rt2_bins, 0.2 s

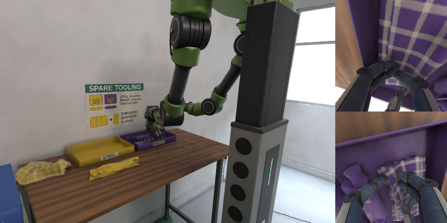R 640 -110 876, -9 15 -98, -99 10 11, 22, tips 0 -20 145, 12 19 146, -12 19 147. L 579 -55 865, -14 -38 -92, 98 7 -18, 0, tips 0 1 142, 12 -1 145, -12 -1 145. Base. Camera -430 777 1344, 73 -66 -21, -66 -75 4

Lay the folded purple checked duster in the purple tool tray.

0 128 127 128 128 128 128 210 128 128 128 128 128 128 128 128 128 128 128 128 128 128 128 255 128 128 128 128 128 128 128 128 128 128 128 128
